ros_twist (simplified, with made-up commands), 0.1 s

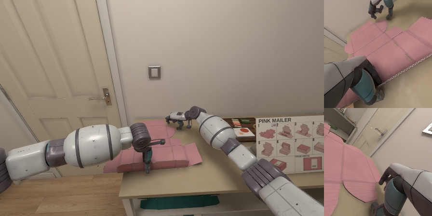R 969 -200 827, 31 10 -94, 61 74 28, 39, tips 22 17 145, 22 99 146, 8 54 93. L 649 7 824, -38 2 -93, -93 2 38, 23, tips 22 -28 153, 30 -70 152, 6 -74 151. Base. Camera 207 -12 1456, 85 -11 -52, -13 -99 0

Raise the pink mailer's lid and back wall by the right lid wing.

right_twist: {linear: {x: -0.001, y: 0.000, z: -0.026}, angular: {x: 0.00, y: 0.00, z: 0.00}}
right_gripper: {position: 0.039}
right_thumb: {thumb_x: 0.000, thumb_y: 0.000, thumb_z: 0.000}
right_index: {index_x: 0.000, index_y: 0.000, index_z: 0.000}
right_middle: {middle_x: 0.000, middle_y: 0.000, middle_z: 0.000}
left_twist: {linear: {x: 0.000, y: 0.000, z: 0.000}, angular: {x: 0.00, y: 0.00, z: 0.00}}
left_gripper: {position: 0.028}
left_thumb: {thumb_x: 0.000, thumb_y: 0.000, thumb_z: 0.000}
left_index: {index_x: 0.000, index_y: 0.000, index_z: 0.000}
left_middle: {middle_x: 0.000, middle_y: 0.000, middle_z: 0.000}
cmd_vel: {linear: {x: 0.000, y: 0.000}, angular: {z: 0.00}}
